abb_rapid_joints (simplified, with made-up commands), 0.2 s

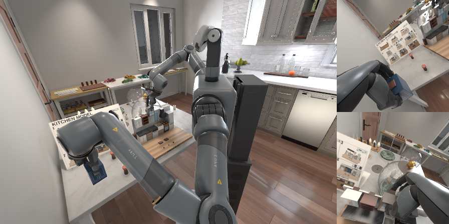R joints -49 135 59 127 -98 73 -56, 435 -186 1105, 11 21 -97, 62 -78 -10, 18, tips 17 22 123, 25 69 125, 6 45 64, -14 42 57. L joints -6 66 29 126 87 -84 -9, 462 381 1141, 2 1 -100, -83 56 -1, 44, tips 17 -15 124, 26 -76 125, 6 -76 125, -14 -43 56. Torso joints 730. Base. Camera 114 673 1524, 19 -87 -45, -98 -19 -5
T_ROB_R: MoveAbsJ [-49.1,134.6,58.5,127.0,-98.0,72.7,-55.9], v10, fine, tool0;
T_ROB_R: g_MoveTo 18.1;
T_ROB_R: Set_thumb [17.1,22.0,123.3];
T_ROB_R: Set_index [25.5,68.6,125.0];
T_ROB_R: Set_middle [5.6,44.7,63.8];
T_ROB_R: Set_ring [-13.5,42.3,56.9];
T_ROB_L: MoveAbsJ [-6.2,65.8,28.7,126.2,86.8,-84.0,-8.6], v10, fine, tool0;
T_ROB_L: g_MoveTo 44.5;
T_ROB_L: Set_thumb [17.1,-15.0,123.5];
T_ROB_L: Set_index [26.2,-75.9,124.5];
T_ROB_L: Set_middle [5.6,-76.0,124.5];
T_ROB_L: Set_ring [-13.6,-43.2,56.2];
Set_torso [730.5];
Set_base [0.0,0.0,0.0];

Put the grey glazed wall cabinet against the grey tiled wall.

T_ROB_R: MoveAbsJ [-50.4,135.3,57.6,125.7,-98.1,70.8,-55.8], v50, fine, tool0;
T_ROB_R: g_MoveTo 2.7;
T_ROB_R: Set_thumb [21.3,42.9,117.5];
T_ROB_R: Set_index [23.5,47.6,118.1];
T_ROB_R: Set_ring [-13.3,41.6,57.4];
T_ROB_L: MoveAbsJ [-6.0,65.9,28.6,126.2,86.9,-84.0,-8.4], v10, fine, tool0;
T_ROB_L: g_MoveTo 29.6;
T_ROB_L: Set_thumb [18.9,-36.8,119.4];
T_ROB_L: Set_index [25.2,-64.6,122.5];
T_ROB_L: Set_middle [5.6,-65.9,122.3];
T_ROB_L: Set_ring [-13.4,-42.8,56.5];
